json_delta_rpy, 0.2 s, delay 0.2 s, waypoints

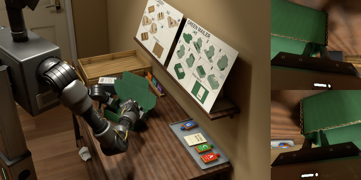R 570 -207 816, 59 10 -80, -15 99 1, 26. L 530 3 816, 58 9 -81, -16 99 0, 27. Base. Camera -452 -1229 1969, 57 61 -55, 72 -69 0

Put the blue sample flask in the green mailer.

{"right": {"position": {"x": -20.7, "y": -21.7, "z": 80.0}, "rotation": {"roll": 0.4, "pitch": 0.0, "yaw": -0.2}, "grip": 0.31}, "left": {"position": {"x": -14.5, "y": 13.8, "z": 80.0}, "rotation": {"roll": -0.4, "pitch": -0.1, "yaw": 0.1}, "grip": 0.41}, "base": {"forward": 0.5, "left": 0.0, "turn_left": 0.0}}
